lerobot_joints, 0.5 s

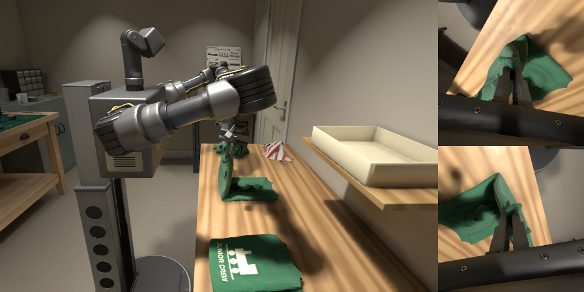R joints 111 15 -96 115 -65 25 119, 402 -21 201, -16 22 -96, -96 18 21, 7. L joints 114 31 -97 127 -69 24 127, 402 136 201, -11 -20 -97, 88 43 -19, 7. Torso joints 678. Base. Camera 309 -908 566, 6 94 -34, 100 -5 2
{"right_j1.pos": 111.4, "right_j2.pos": 14.6, "right_j3.pos": -95.7, "right_j4.pos": 115.1, "right_j5.pos": -64.9, "right_j6.pos": 24.7, "right_j7.pos": 118.6, "right_grip.pos": 7, "left_j1.pos": 113.6, "left_j2.pos": 31.3, "left_j3.pos": -97.4, "left_j4.pos": 126.6, "left_j5.pos": -68.6, "left_j6.pos": 23.8, "left_j7.pos": 126.8, "left_grip.pos": 6, "t1.pos": 678.5, "forward.pos": 0.0, "left.pos": 0.0, "turn_left.pos": 0.0}

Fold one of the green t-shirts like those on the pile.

{"right_j1.pos": 111.4, "right_j2.pos": 14.6, "right_j3.pos": -95.7, "right_j4.pos": 115.2, "right_j5.pos": -64.9, "right_j6.pos": 24.9, "right_j7.pos": 118.5, "right_grip.pos": 7, "left_j1.pos": 113.6, "left_j2.pos": 31.3, "left_j3.pos": -97.4, "left_j4.pos": 126.6, "left_j5.pos": -68.6, "left_j6.pos": 23.8, "left_j7.pos": 126.8, "left_grip.pos": 4, "t1.pos": 678.5, "forward.pos": 0.0, "left.pos": 0.0, "turn_left.pos": 0.0}
